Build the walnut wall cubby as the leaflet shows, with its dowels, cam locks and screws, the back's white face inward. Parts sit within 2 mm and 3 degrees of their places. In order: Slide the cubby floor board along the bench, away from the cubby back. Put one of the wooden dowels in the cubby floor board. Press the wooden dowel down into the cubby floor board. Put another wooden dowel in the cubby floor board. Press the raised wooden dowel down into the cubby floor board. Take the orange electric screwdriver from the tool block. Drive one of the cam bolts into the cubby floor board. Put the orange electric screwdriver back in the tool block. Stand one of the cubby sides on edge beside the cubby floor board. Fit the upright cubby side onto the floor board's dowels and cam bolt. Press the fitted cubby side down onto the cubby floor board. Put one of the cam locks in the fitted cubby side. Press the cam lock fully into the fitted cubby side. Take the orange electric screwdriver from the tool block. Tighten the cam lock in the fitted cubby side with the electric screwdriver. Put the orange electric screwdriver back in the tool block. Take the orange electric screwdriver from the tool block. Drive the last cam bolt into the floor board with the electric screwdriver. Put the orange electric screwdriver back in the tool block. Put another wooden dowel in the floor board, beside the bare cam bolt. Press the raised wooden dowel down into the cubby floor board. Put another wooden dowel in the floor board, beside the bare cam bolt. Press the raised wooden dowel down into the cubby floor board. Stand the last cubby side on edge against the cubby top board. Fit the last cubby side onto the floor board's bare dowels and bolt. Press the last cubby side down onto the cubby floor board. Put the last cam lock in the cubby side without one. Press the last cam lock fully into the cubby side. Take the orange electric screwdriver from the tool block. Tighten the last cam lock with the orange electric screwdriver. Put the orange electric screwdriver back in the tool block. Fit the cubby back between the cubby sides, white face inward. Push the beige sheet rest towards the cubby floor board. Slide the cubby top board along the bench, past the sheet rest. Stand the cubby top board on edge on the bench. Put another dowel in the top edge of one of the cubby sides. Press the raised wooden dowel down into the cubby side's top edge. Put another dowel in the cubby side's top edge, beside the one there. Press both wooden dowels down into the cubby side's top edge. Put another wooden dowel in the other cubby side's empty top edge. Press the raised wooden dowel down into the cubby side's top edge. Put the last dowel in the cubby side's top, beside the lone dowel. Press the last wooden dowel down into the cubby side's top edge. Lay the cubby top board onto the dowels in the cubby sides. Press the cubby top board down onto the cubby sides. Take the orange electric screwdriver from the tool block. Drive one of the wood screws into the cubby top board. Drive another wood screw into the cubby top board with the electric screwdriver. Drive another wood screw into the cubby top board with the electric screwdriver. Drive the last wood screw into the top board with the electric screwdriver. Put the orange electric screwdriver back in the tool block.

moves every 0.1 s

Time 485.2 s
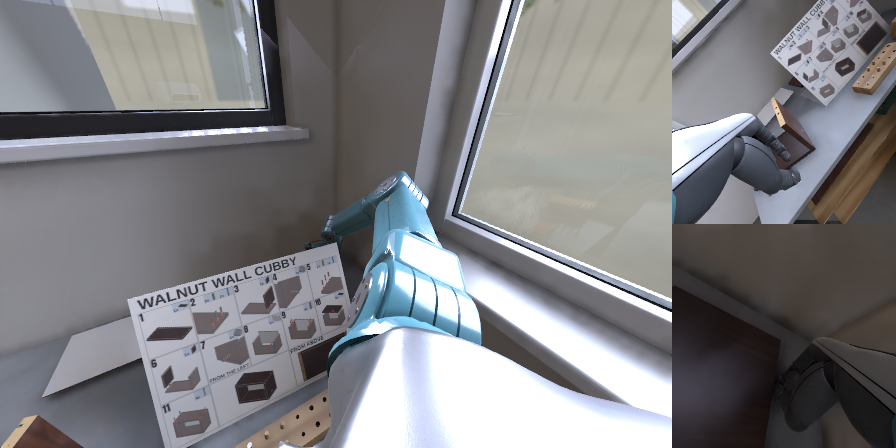C529 R493642420506599485490515598000t521544580i518547624m506544574e532546360 L403591221501600500531499405007t515469624i516437626m507456575e426580140 E425529

R494500496
R493499497500499500500
R493497497500499499500
R493494497500499498500i500499500
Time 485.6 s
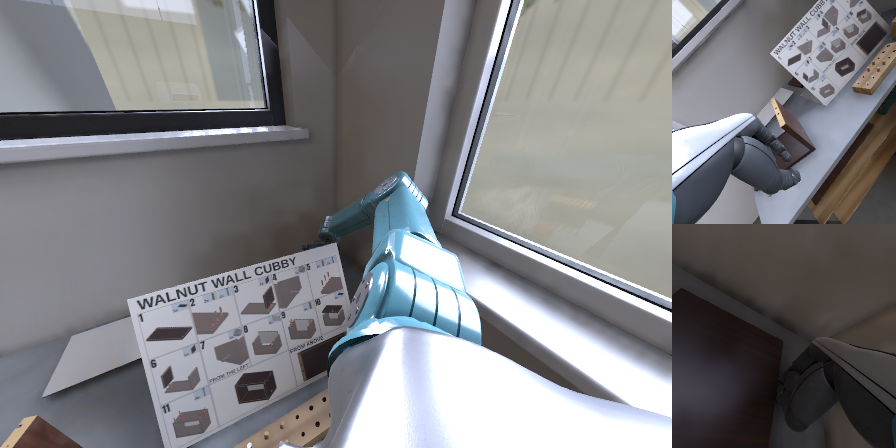C529 R491641419507599485489515598000t521544580i517550625m506544574e532547360 L403591221501600500531499405007t515469624i516437626m507456575e426580140 E425529

R494491497501498498500i500498499
R494490497501498498500
R493489497500498497500
R494489497500498496500i500501500
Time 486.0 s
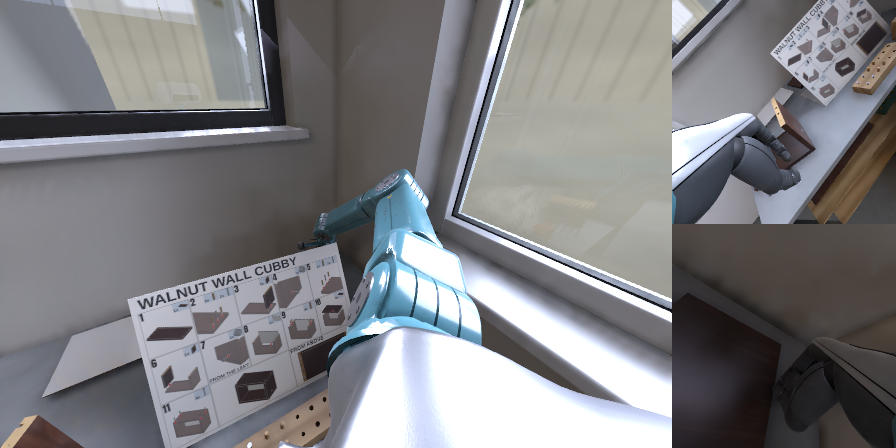C529 R489638418510599486488515598000t521544580i518546624m506544574e532545360 L403591221501600500531499405007t515469624i516437626m507456575e426580140 E425529

R494488497501497496500
R494486497501497496500
R493485496501497495500
R491484495502497494500
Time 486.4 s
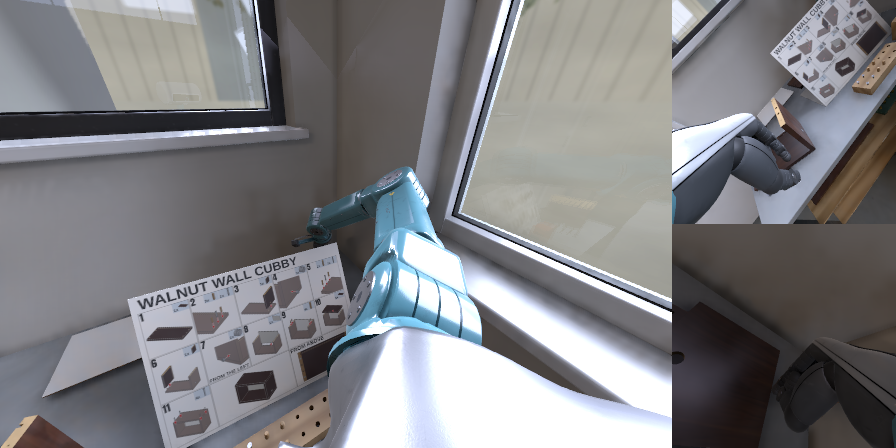C529 R487632417518598488484514598000t521544580i518545623m506544574e532544360 L403591221501600500531499405007t515469624i516437626m507456575e426580140 E425529

R490483495502496494500
R489481495502496494500
R488481494502496493500
R487481492502496493500
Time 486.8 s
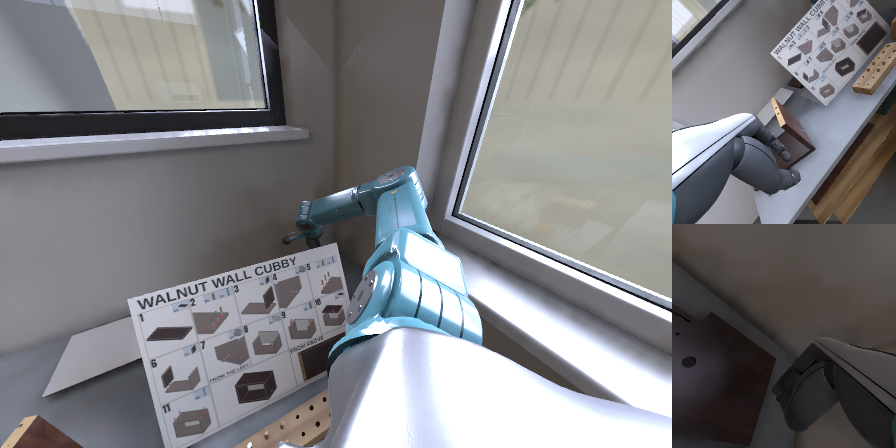C529 R482624415527596493480513597000t521544580i518545623m506544574e532544360 L403591221501600500531499405007t515469624i516437626m507456575e426580140 E425529

R486482492502496492500
R484482492503495492500
R483483490503495492500
R482483490503495492500
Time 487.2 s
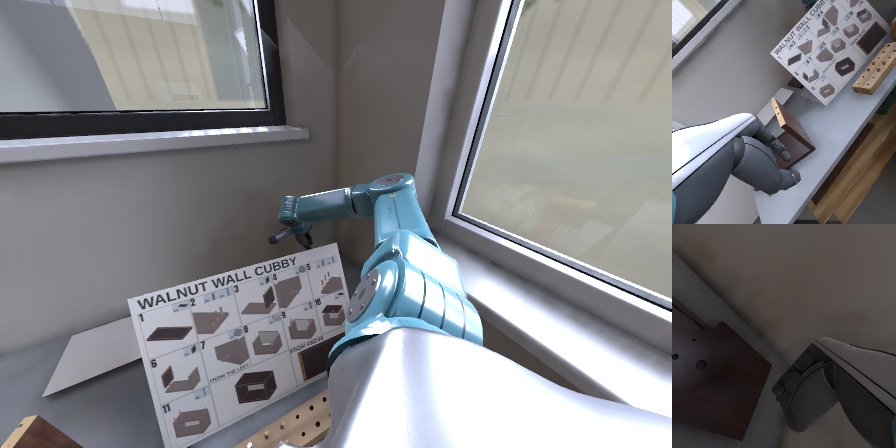C529 R476616411538592499475511596000t521544580i518545623m506544574e529547361 L403591221501600500531499405007t515469624i516437626m507456575e426580140 E425529

R481484489503495492500
R480486489504495492500
R480487488504495492500
R480488488504495492500
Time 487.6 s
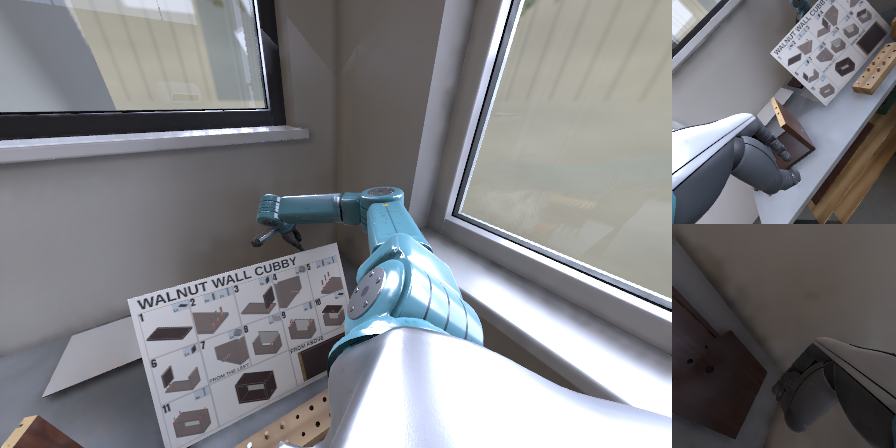C529 R469609407548587507469509595000t521544580i518545623m506544574e523554361 L403591221501600500531499405007t515469624i516437626m507456575e426580140 E425529

R479490488504495491500
R479492488504495491500
R478493488504495492500
R479494487505495492500
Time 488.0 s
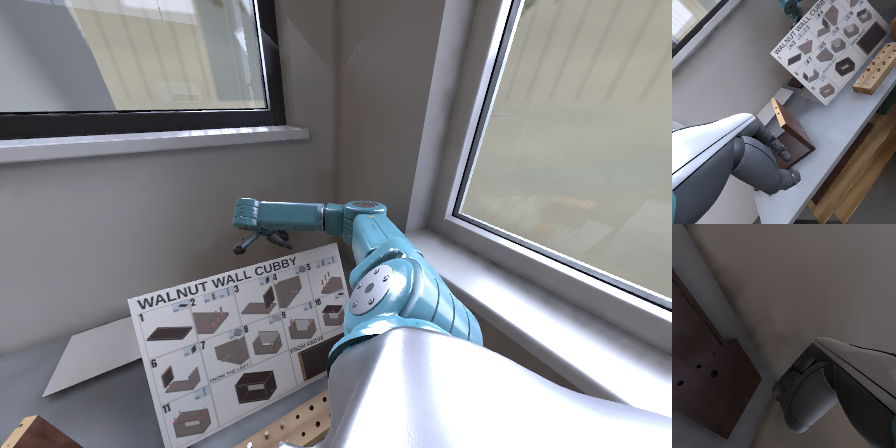C529 R460605402557580516463508593000t521544580i518545623m506544574e514561360 L403591221501600500531499405007t515469624i516437626m507456575e426580140 E425529

R479496487505496493500
R480498488504496493500
R482499490504496494500
R485499491504496495500
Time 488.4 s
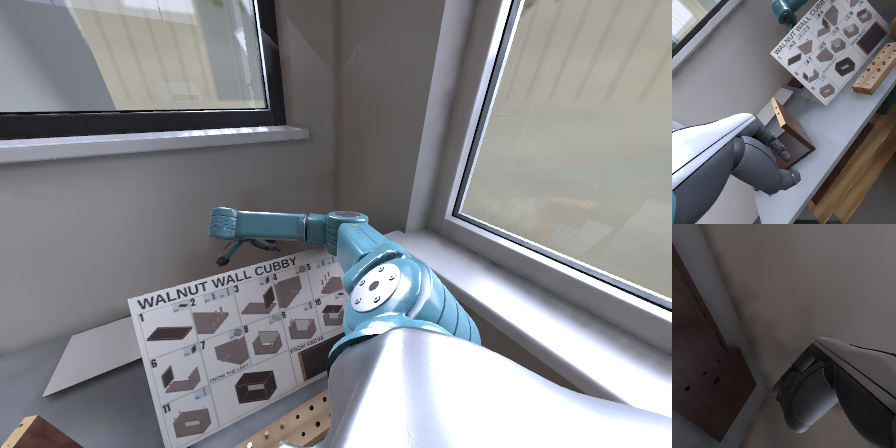C529 R453604398563574524459506591000t521544580i518545623m506544574e504566358 L403591221501600500531499405007t515469624i516437626m507456575e426580140 E425529

R489500493503497496500
R492500495502498497500
R496500498501499498500
hold
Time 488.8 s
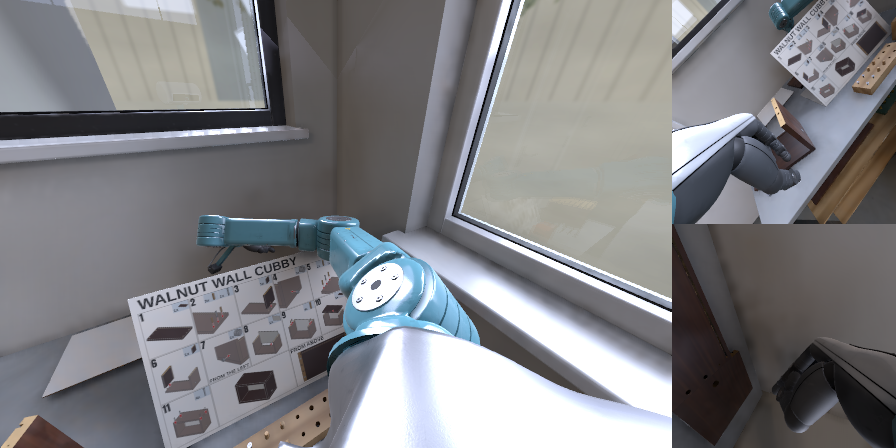C529 R449603395566569529455505589000t521544580i518545623m506544574e500568357 L403591221501600500531499405007t515469624i516437626m507456575e426580140 E425529

hold
hold
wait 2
Re500494502
Re500487504
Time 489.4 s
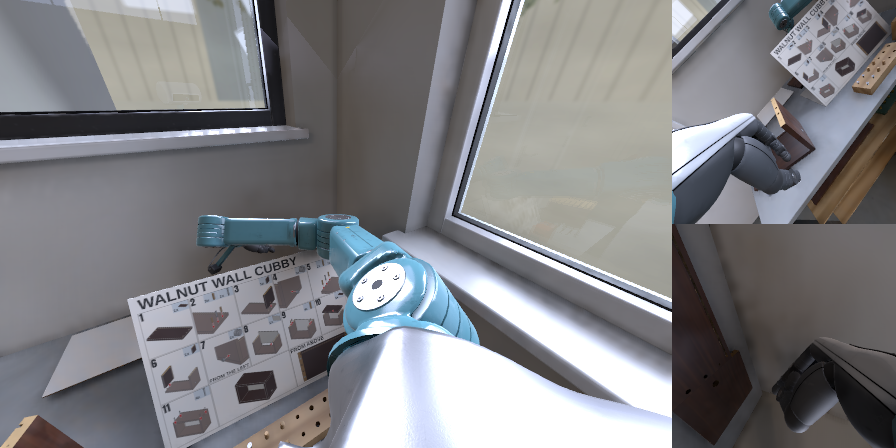C529 R449603395566569529455505589000t521544580i518545623m506544574e500567357 L403591221501600500531499405007t515469624i516437626m507456575e426580140 E425529

R500500500e500484504
Re500483504
Re499484503
Re499484503
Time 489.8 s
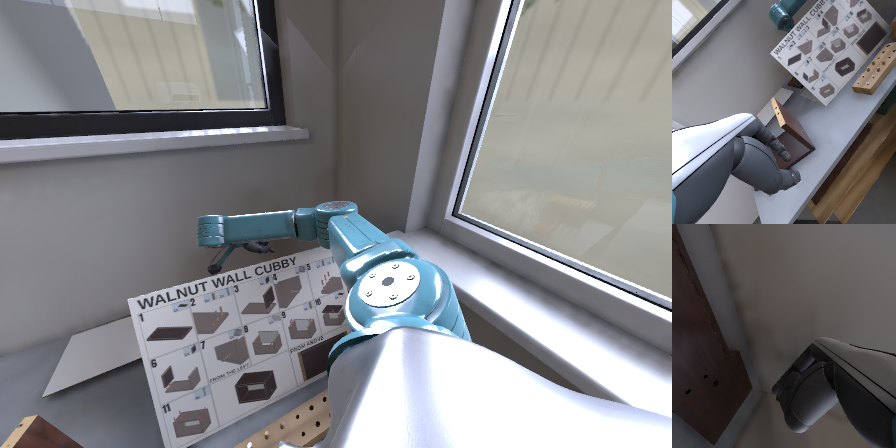C529 R449603395566569530455505589000t521544580i518545623m506544574e500560358 L403591221501600500531499405007t515469624i516437626m507456575e426580140 E425529

R500500500e498485502
Re498485502
Re497485501
Re498485501
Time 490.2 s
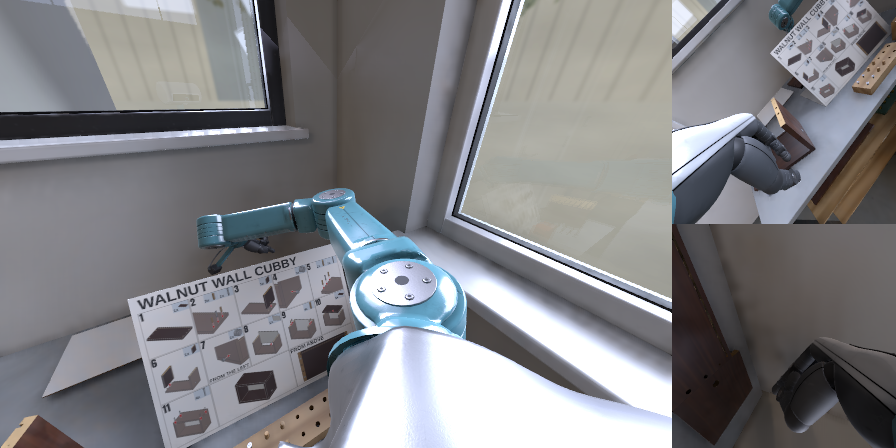C529 R449604395566569529455505589000t521544580i518545623m506544574e499554359 L403591221501600500531499405007t515469624i516437626m507456575e426580140 E425529

Re497484501
Re496485500
Re498486500
Re496486499
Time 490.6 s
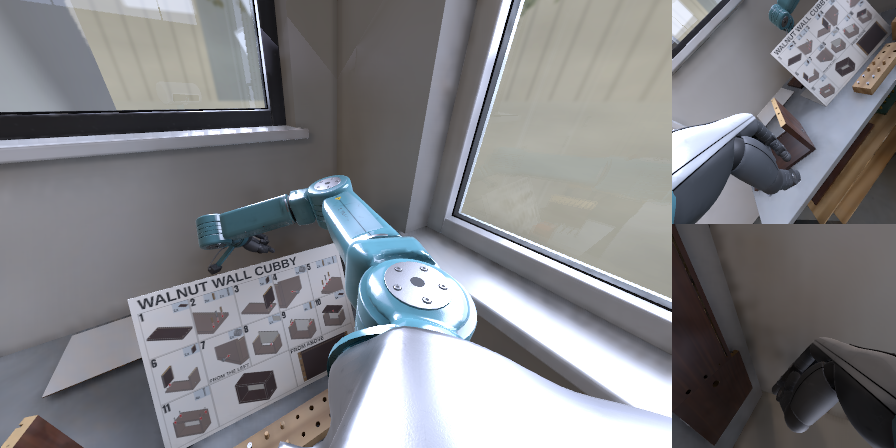C529 R449603395566569529455505589000t521544580i518545623m506544574e498547359 L403591221501600500531499405007t515469624i516437626m507456575e426580140 E425529

hold
hold
hold
hold
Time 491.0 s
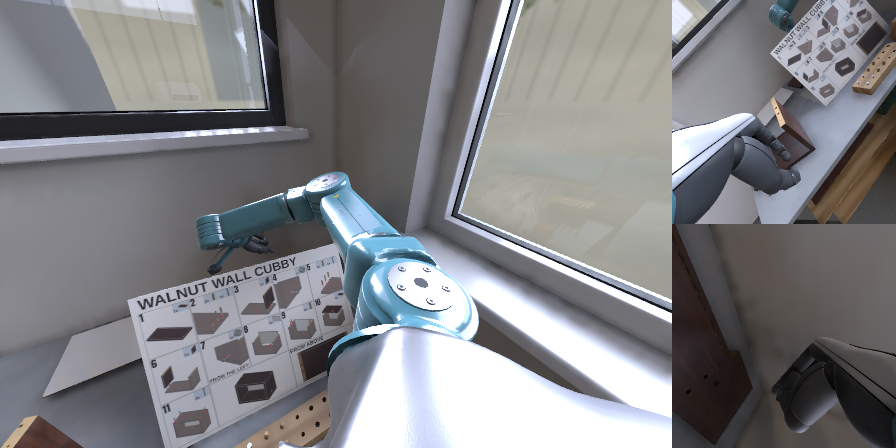C529 R448604395566569529455505589000t521544580i518545623m506544574e497546359 L403592221501600500531499405007t515469624i516437626m507456575e427580140 E425529

R504501502499503502500
R509503504497506504500
R513505507496509506500
R516506509495511508500
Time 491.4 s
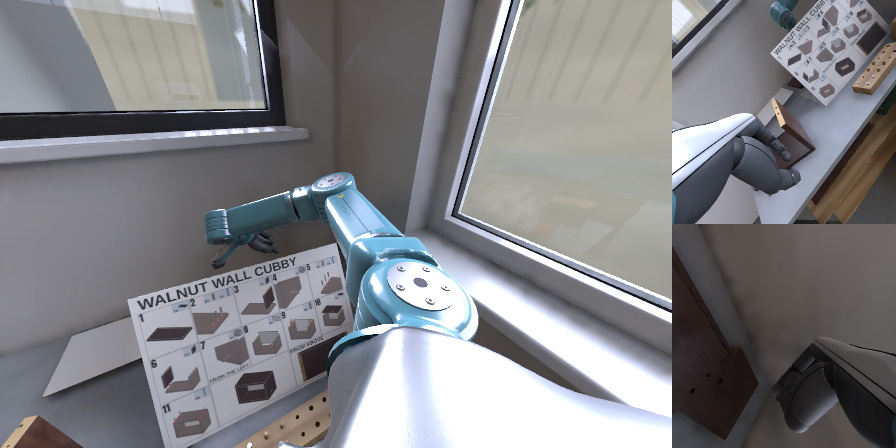C529 R452605397564574520464506593000t521544580i518545623m506544574e500546360 L403591221501600500531499405007t515469624i516437626m507456575e426580140 E425529

R519507510495513508500
R519507511494514509500
R519508511494514509500
R520508511495513509500
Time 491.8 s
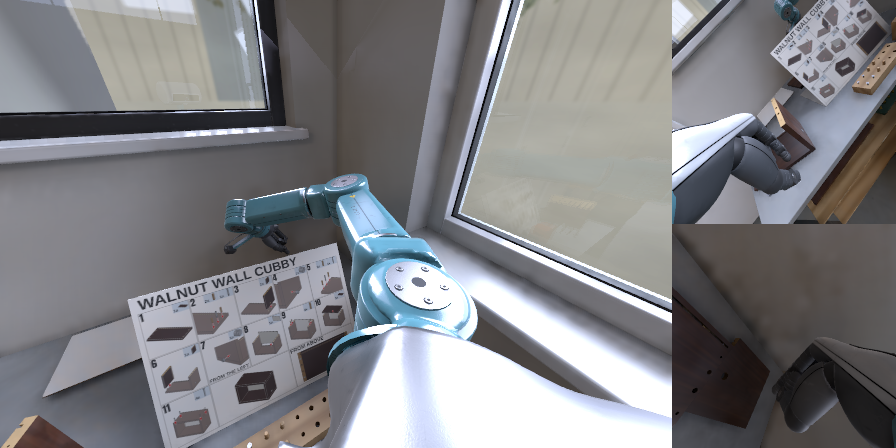C529 R460609401556583501482511598000t521544580i518545623m506544574e506547361 L403591221501600500531499405007t515469624i516437626m507456575e427580140 E425529

R520508510495513509500
R520507510494514509500
R519507510494513509500
R520508510495513509500
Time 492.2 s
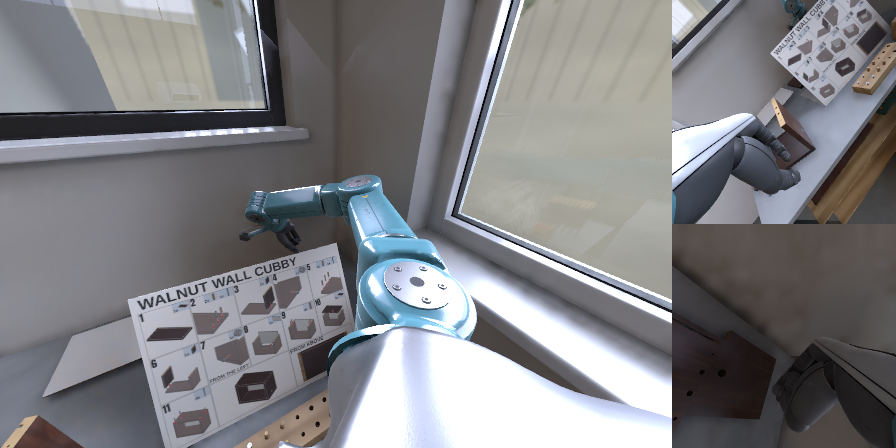C529 R468612404543589484499518598000t521544580i518545623m506544574e513547362 L403591221501600500531499405007t515469624i516437626m507456575e427580140 E425529

R520508510495513509500
R520508510494514509500
R521508510494514509500
R521508509494513509500
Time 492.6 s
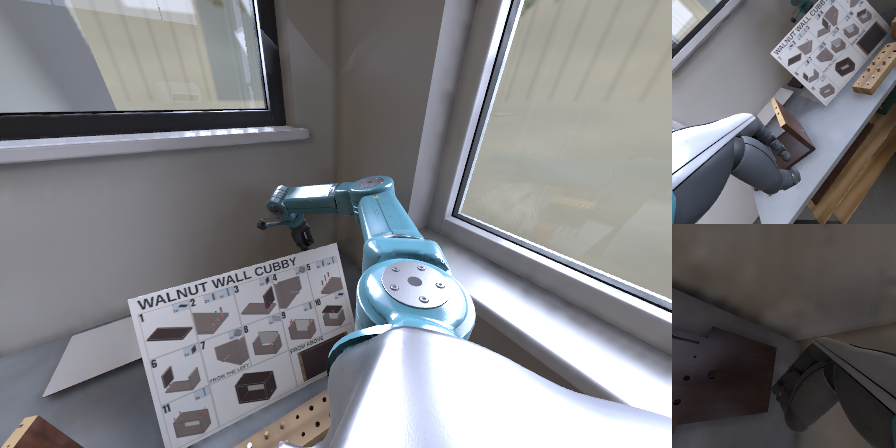C529 R475615407529591471514526596000t521544580i518545623m506544574e520548362 L403591221501600500531499405007t515469624i516437626m507456575e427580140 E425529

R520508509495513509500
R520508510495513508500
R520508510495514508500
R521508509494514509500
